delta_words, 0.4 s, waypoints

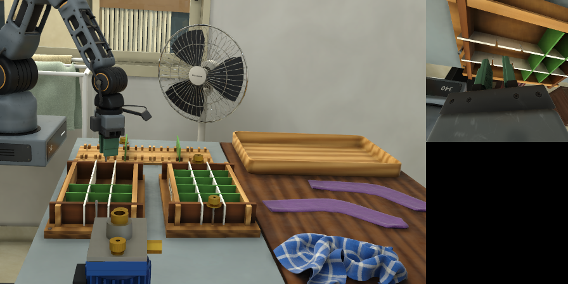R -253 436 1408, 0 100 -1, 49 0 -87, 22. Base. Camera 563, 2 27 96, 100 -7 0

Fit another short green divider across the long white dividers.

R left 2 down 1 away 134 ccw 26 B500500500
